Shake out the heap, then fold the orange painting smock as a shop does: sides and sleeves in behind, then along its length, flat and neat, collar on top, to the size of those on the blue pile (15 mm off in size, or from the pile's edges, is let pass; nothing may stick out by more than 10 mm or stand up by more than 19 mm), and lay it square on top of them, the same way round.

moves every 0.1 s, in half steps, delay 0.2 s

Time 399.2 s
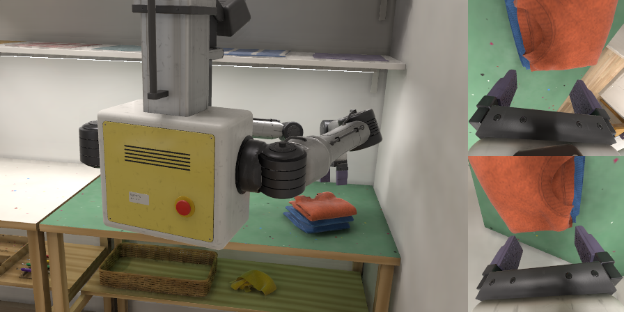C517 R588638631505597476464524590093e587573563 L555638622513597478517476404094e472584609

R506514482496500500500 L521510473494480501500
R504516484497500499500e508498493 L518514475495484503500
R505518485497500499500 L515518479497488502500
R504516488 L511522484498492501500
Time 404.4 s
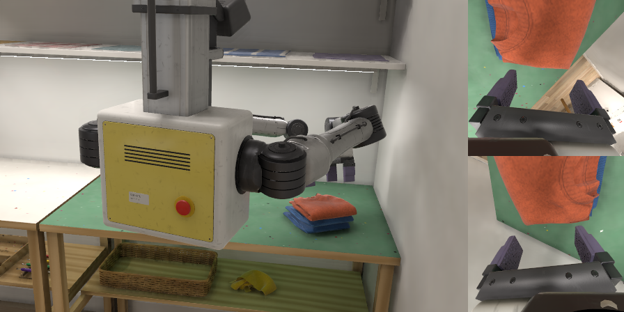C517 R593633626508595470465531588093e589569561 L558633612515595473536469412094e471581609

R513478478498500497500 L504478472496500500500
R516480472498500497500 L505480469494502501500
R516482469495500496500 L506482468494502501500
R517484466495500496500e517476478 L510486463494500501500
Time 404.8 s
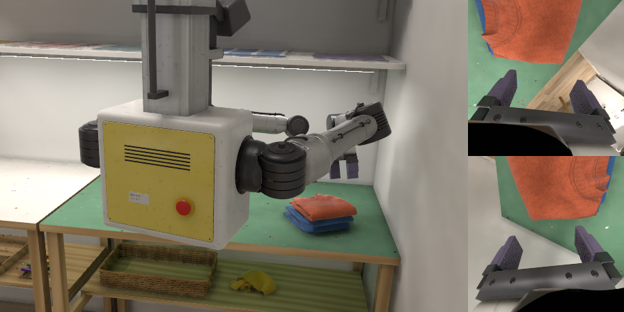C517 R595629623511594469465533588093e592566558 L558628608515594470536467413094e471579610

R515486467495498496500e517480478 L510488463495500499500
R510492478e512490486 L507494477
L502498492
hold
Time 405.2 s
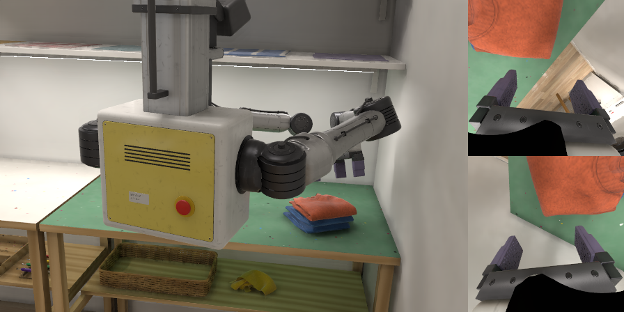C517 R599625616514593466465537586093e596562553 L560625600514593466535463414094e472578609

hold
hold
R498500504 L498500504 B500500499
R495500510 L495500508498498501500 B499501496
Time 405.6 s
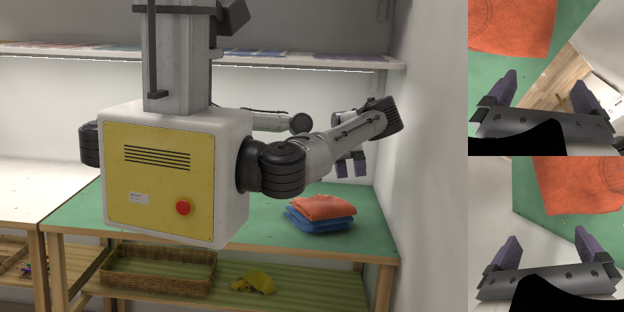C517 R599625615514593466465537586093e596562552 L560625599515593466535463414094e472578609

R490500515500498500500 L493500511 B499502493
R487502517500494500500 L490500511500496500500 B500502490
R484500524500494500500 L486500515500494500500 B500502487
R482498528500494500500 L485500521500494500500e481490511 B499503484
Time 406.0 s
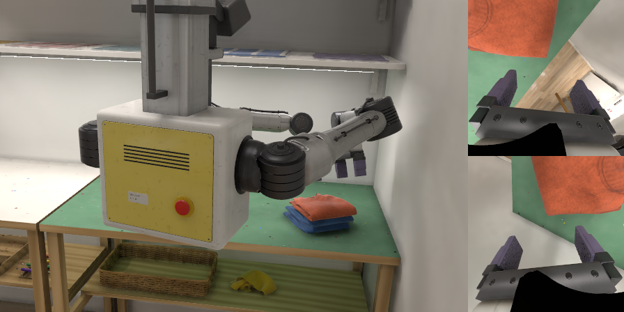C517 R599625615514593465465537586093e594562552 L560625600514593465535462414094e472579610

R478500530500494500500 L483500522500494500500e478492513 B499504482
R476502533500492500500 L478500522500492500500 B499504480
R474500539500490500500 L479500527500490500500 B499504479
R474502539500490500500 L480500529500490500500 B499504478
